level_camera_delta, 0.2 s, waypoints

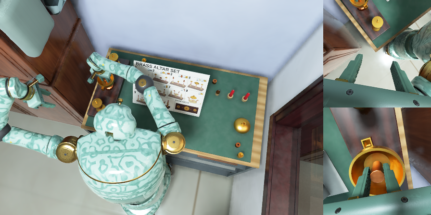R -362 1302 661, 0 100 0, -96 0 29, 26. L -535 1034 426, 28 95 15, 45 1 -89, 58. Base. Camera 1444, -2 94 35, 100 2 0

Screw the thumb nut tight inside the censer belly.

R501500500500502500495 L500500500 B500500500
